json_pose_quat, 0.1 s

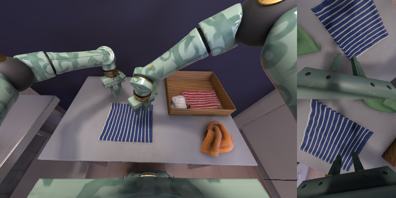R 415 38 903, 2 9 -100, 61 -79 -6, 32. L 531 179 898, -23 -6 -97, -62 78 10, 32. Base. Head 0 52. Camera 153 0 1338, 62 0 -79, 0 -100 0
{"right": {"position": [0.415, 0.038, 0.903], "rotation": [0.041, -0.946, -0.321, -0.023], "gripper": 0.032}, "left": {"position": [0.531, 0.179, 0.898], "rotation": [0.120, 0.335, -0.935, -0.009], "gripper": 0.032}, "base": [0.000, 0.000, 0.000], "head": [0.000, 0.908]}

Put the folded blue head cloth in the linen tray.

{"right": {"position": [0.397, 0.052, 0.898], "rotation": [0.032, -0.966, -0.255, -0.032]}, "left": {"position": [0.525, 0.165, 0.894], "rotation": [0.114, 0.268, -0.957, -0.006]}, "head": [0.002, 0.907]}
